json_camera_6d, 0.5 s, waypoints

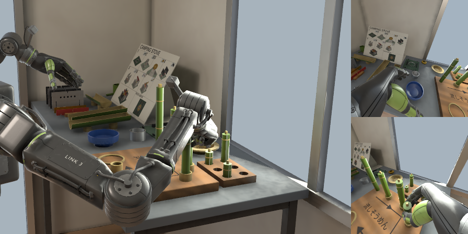R 33 66 1412, -40 62 67, 75 -19 63, 18, tips 16 28 125, 21 61 125, 4 61 125, -10 40 66, -21 39 59. L -361 -111 1730, 56 81 -19, -57 20 -80, 96, tips 15 12 123, 21 -106 124, 4 -106 125, -13 -107 122, -28 -104 102. Base. Camera 582, 2 -96 -27
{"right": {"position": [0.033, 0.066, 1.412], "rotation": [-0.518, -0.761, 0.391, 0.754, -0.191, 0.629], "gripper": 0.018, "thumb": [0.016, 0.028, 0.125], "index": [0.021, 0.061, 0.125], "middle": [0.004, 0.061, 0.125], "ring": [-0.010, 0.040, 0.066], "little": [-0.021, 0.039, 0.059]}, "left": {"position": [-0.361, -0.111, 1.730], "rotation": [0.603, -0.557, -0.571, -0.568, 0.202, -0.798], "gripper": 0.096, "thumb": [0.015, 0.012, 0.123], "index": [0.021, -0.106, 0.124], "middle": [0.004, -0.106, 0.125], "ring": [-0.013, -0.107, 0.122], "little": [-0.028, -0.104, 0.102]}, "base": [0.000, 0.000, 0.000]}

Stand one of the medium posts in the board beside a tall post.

{"right": {"position": [0.033, 0.079, 1.417], "rotation": [-0.518, -0.761, 0.391, 0.754, -0.191, 0.628], "gripper": 0.003, "thumb": [0.017, 0.038, 0.122], "index": [0.020, 0.055, 0.124], "middle": [0.005, 0.057, 0.124], "ring": [-0.010, 0.040, 0.066], "little": [-0.022, 0.039, 0.059]}, "left": {"position": [-0.361, -0.111, 1.730], "rotation": [0.603, -0.557, -0.571, -0.568, 0.202, -0.798], "gripper": 0.096, "thumb": [0.015, 0.012, 0.123], "index": [0.021, -0.106, 0.124], "middle": [0.004, -0.106, 0.125], "ring": [-0.013, -0.107, 0.122], "little": [-0.028, -0.104, 0.102]}, "base": [0.000, 0.000, 0.000]}
